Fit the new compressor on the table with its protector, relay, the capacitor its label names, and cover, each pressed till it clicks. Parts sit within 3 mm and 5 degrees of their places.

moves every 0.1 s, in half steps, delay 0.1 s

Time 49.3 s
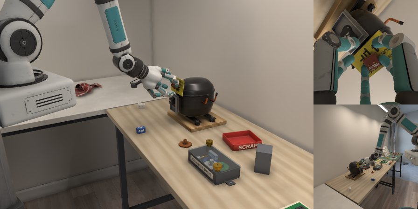C521 R513594547570556545560420507052t500468646i530490646m521527646r478527646l471490646e448463490

R495498493499500497500
R485504489497500498500
R474512485493498496500
R467520481489496496500
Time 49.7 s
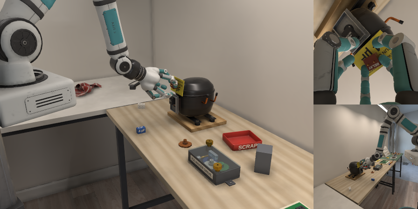C521 R512594546571554544557418508052t500468646i530490646m521527646r478528646l471490646e447464491

R467530481486498496500
R471542483486498496500
R479554488487498495500
R489564491487498495500
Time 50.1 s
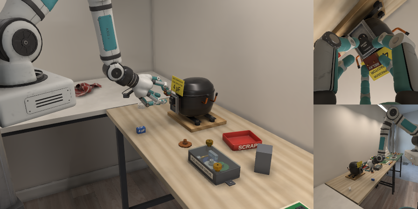C521 R505602543572556540554418518052t500468646i530490646m521527646r478528646l471490646e446467496

R494566494488500497500
R498560496492500498500
R499548497
R499534497
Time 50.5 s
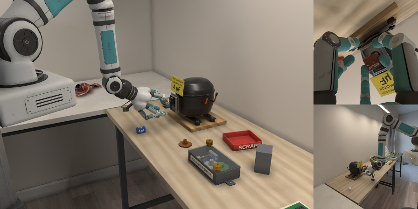C521 R504617542573557536552418525052t500468646i530490646m521527646r478528646l471490646e449479504

R501518498500500500500
hold
hold
R499496497
hold
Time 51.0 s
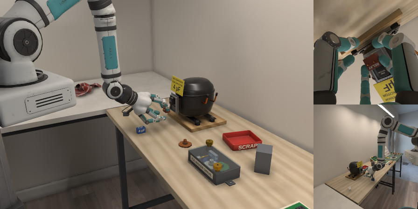C521 R504620542574557536552418525052t500468646i530490646m521527646r478528646l471490646e450483507

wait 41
R504496500502498497500
R509496501505498496500
R512498503505500496500
R516498505503500495500
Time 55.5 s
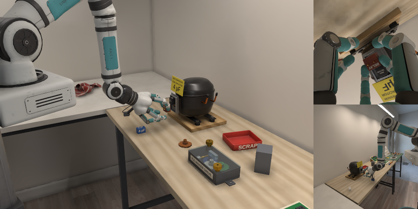C521 R505620543574555538550417524052t500468646i530490646m521527646r478528646l471490646e451484507

R516498505
R515498502
R512498503
R512498503
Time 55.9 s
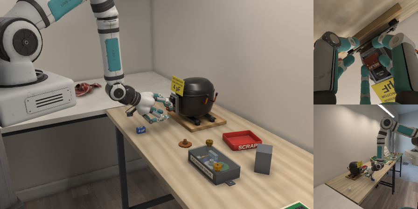C521 R508620544575553538548415523052t500468646i530490646m521527646r478528646l471490646e452485507

R510498503
R508498502
hold
hold
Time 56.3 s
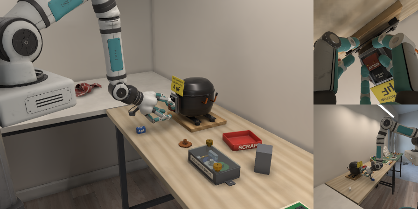C521 R510620545575553538548415523052t500468646i530490646m521527646r478527646l471490646e453486506

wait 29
Rl499500500
Rt500496500i503499500m500503500r500503500l496499500
Rt500492501i508497501m503507501r498506501l491497501
Rt500490501i510497501m504508501r497507501l490497501
Rt500493500m503507500r497506501
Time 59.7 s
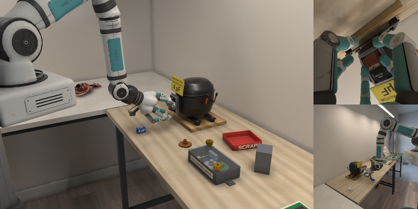C521 R510620545575553538548415523057t500464646i533489646m522529646r477529646l467489646e453486506

Rm504507501r496506501
Rm504507501r496506501
R504496498r496507501
R498496496m503507501
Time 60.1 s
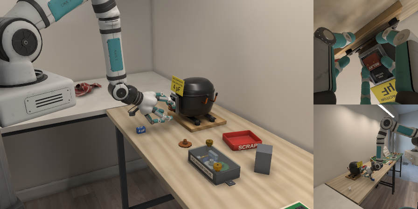C521 R510620545575553538548415523066t500457646i540487647m524532646r476532646l460487647e453486506

R484494491m503507501r496507501
R470492487502500497500
R466490491504502489500m500499500r500500501
R472490497505502487500m499497500r502497500
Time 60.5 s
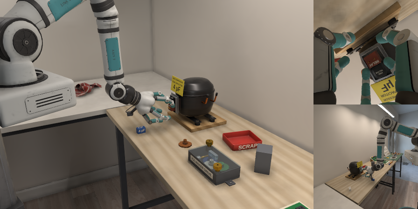C521 R507619544576552539547415522075t500457646i541487647m527539647r473538647l460487647e451485507

R485492498m498496500
hold
hold
Rr500499500
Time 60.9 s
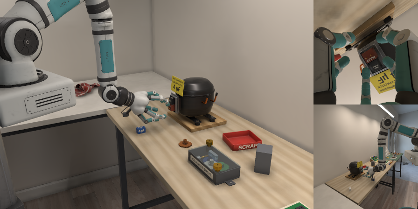C521 R503617544579547539542412520071t500457646i541487647m525535647r475536647l460487647e448487510

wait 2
R499500497
hold
R501500498
hold
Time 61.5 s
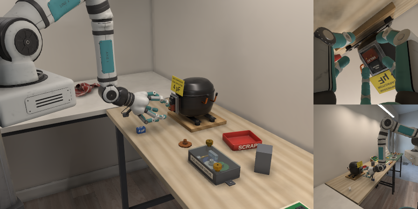C521 R503618544579547539542412520070t500457646i541487647m525535647r475535647l460487647e448487510

hold
R498506511500502500500
R500512523
R505512524
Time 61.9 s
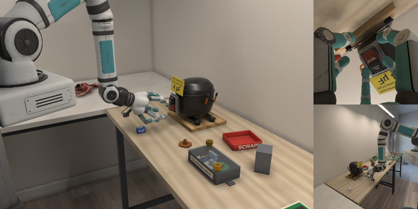C521 R503618545579547539542412520070t500457646i541487647m525535647r475535647l460487647e448488511

R512506519501500498500
R518500513
R522498510500500500500
R525496512r499505502
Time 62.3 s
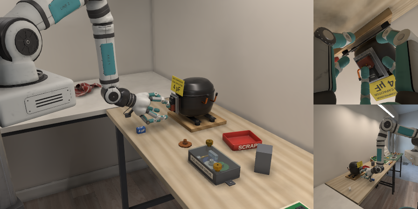C521 R505620549580546538542411520067t500457646i541487647m525535647r476530645l460487647e448491512

R529498514r498508504
R530500515r497512505
R530498516r494517507
Rr492520508
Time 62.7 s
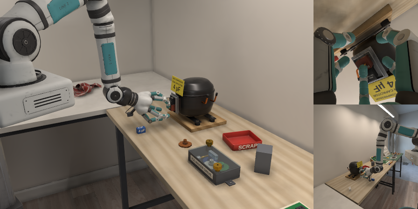C521 R507619550581545537541411519062t500457646i541487647m525535647r478521641l460487647e449491512

R523504511r493526509
R512506507r493529509
R502506501r492532509
R489500491r489532508
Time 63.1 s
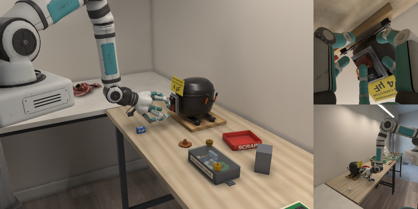C521 R507619550581545537541411519062t500457646i541487647m525535647r478522642l460487647e448491512

R482492480r490532506
R487484471r489529503
R493482468r491522501
R497486477r498506499
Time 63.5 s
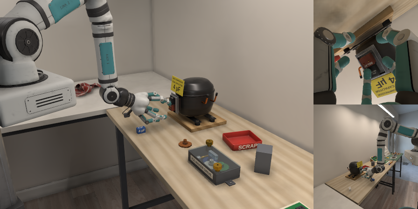C521 R504619546580546538542411520078t500457646i541487647m525535647r472548650l460487647e448489512

Rr504486498
Rr506480498
Rr505483498
R499500497
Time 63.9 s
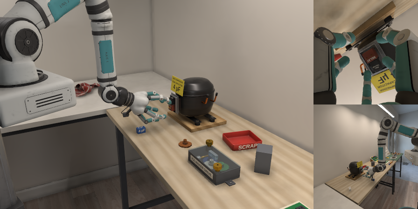C521 R503617544580546538542411520076t500457646i541487647m525535647r471544648l460487647e448487510

R499506509r502496499
R502512520500498500500
R506514522
R509508519
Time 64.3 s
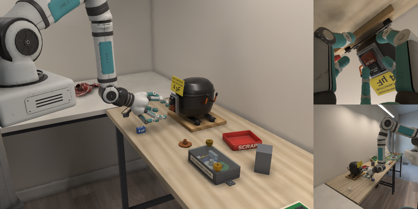C521 R503619546580546538542411520070t500457646i541487647m525535647r475535647l460487647e447489511

R515502514
R518498508
R523498509
R526498511r499506503
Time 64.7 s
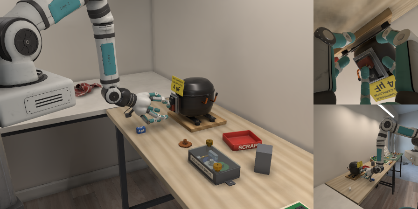C521 R505620550580546538542411520067t500457646i541487647m525535647r476530645l460487647e448491512

R529498514r497510504
R532498517r496514506
R532500517r494518507
R529500517r492521509
